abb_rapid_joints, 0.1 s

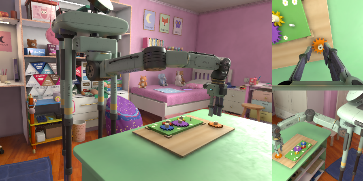R joints -17 103 -98 72 105 -87 90, 598 493 843, -1 -1 -100, 3 100 -1, 36. Torso joints 609. Base. Camera 1205 -309 1100, -86 48 -17, 48 88 4
MoveAbsJ [-17.1,102.7,-97.9,71.9,105.1,-87.3,89.5], vmax, fine, tool0;
g_MoveTo 36.3;
Set_torso [608.6];
Set_base [0.0,0.0,0.0];

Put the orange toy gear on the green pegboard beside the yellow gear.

MoveAbsJ [-18.8,101.7,-98.8,68.9,104.2,-86.5,88.2], vmax, fine, tool0;
Set_base [-0.2,-0.3,0.0];
